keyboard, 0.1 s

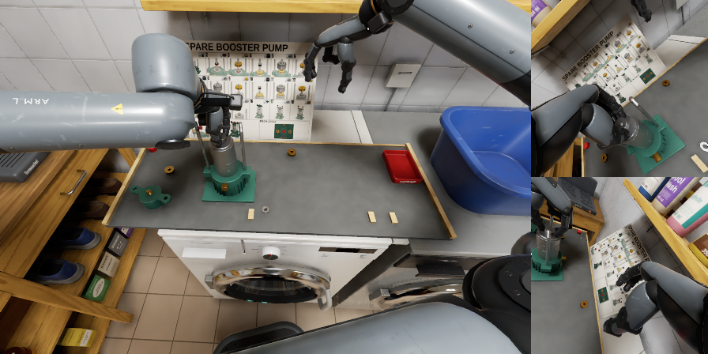R 139 269 498, 1 100 0, -74 1 68, 67, tips 16 5 124, 27 88 125, 6 89 125, -13 41 67. L -101 340 389, 1 100 -1, -10 -1 -99, 17, tips 17 -29 123, 25 -64 125, 6 -61 125, -13 -40 64. Base. Head -12 52. Camera 545, 0 78 62, 100 0 0

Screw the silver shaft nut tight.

L> e10 x15 thumb -1 -2 -1 index 0 1 0 ring 0 0 -1
